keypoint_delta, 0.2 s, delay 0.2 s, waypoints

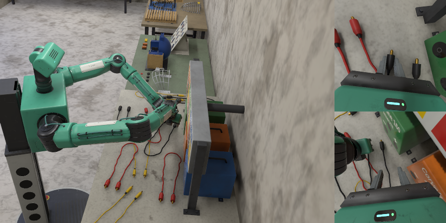R 112 1154 1513, 19 86 47, 93 0 -38, 43. L 69 1271 1702, 21 86 46, 92 -1 -40, 22. Base. Camera 1287, 4 58 82, 100 -7 0

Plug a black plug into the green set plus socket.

R501508523 L497439498479500509518500492
